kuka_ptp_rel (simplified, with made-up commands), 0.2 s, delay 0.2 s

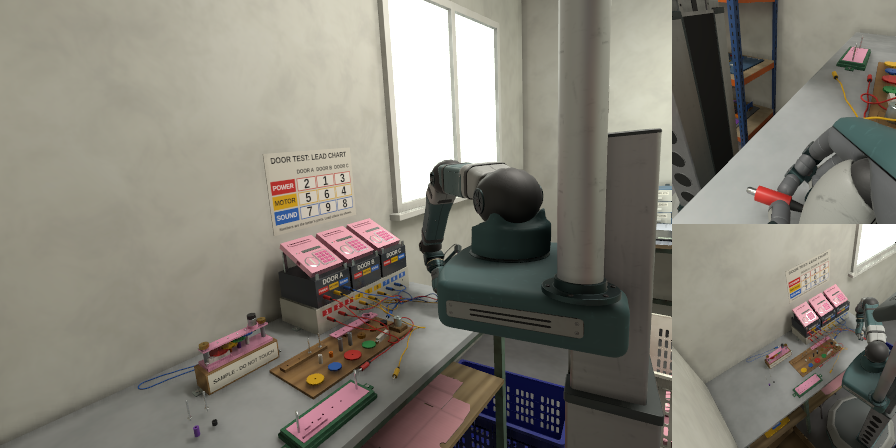R joints 54 80 63 86 -127, 275 -358 28, -61 1 -80, 7 100 -4, 1, tips 18 35 106, 18 56 108, 6 46 62. Torso joints 721. Camera -76 733 527, 58 -79 -18, -81 -57 -10

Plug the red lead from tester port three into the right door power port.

PTP_REL {A1 -1.42, A2 -5.33, A3 5.13, A4 -7.60, A5 20.15}
GRIP(0.0)
SET_thumb({thumb_x 0.5, thumb_y 4.4, thumb_z -2.4})
SET_index({index_x 1.0, index_y -3.1, index_z -3.0})
